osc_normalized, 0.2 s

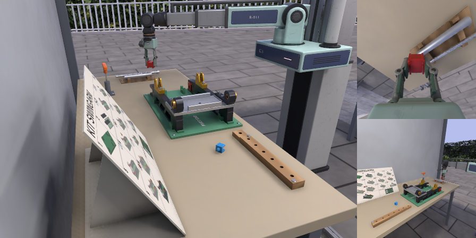R 690 -311 895, 0 0 -100, 80 -60 0, 33. Base. Camera 1015 1127 1237, -28 -86 -43, -95 33 -3

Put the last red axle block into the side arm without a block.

[0.069, 0.263, -0.023, -0.004, 0.001, 0.225, 1.00, 0.000, 0.000, 0.000]
